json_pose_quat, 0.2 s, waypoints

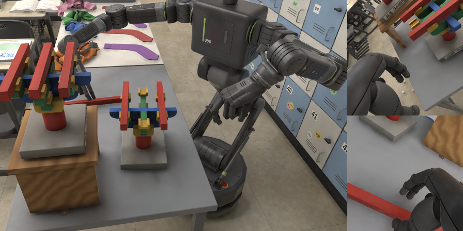R 548 -312 857, -22 15 -97, 54 84 1, 43, tips 15 18 125, 24 76 126, 6 76 125, -10 40 66, -22 40 59. L 541 350 1073, 0 0 -100, -74 67 0, 50, tips 15 -14 125, 24 -79 125, 7 -79 125, -10 -40 66, -21 -39 59. Base. Camera 1171 640 1571, -63 -49 -60, -65 76 5
{"right": {"position": [0.548, -0.312, 0.857], "rotation": [0.126, -0.280, -0.951, -0.040], "gripper": 0.043, "thumb": [0.015, 0.018, 0.125], "index": [0.024, 0.076, 0.126], "middle": [0.006, 0.076, 0.125], "ring": [-0.010, 0.040, 0.066], "little": [-0.022, 0.040, 0.059]}, "left": {"position": [0.541, 0.350, 1.073], "rotation": [0.000, 0.404, -0.915, -0.001], "gripper": 0.050, "thumb": [0.015, -0.014, 0.125], "index": [0.024, -0.079, 0.125], "middle": [0.007, -0.079, 0.125], "ring": [-0.010, -0.040, 0.066], "little": [-0.021, -0.039, 0.059]}, "base": [0.000, 0.000, 0.000]}

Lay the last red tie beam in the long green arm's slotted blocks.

{"right": {"position": [0.548, -0.313, 0.854], "rotation": [0.125, -0.280, -0.951, -0.039], "gripper": 0.042, "thumb": [0.015, 0.021, 0.125], "index": [0.024, 0.073, 0.125], "middle": [0.006, 0.074, 0.125], "little": [-0.021, 0.040, 0.059]}, "left": {"position": [0.541, 0.350, 1.072]}}
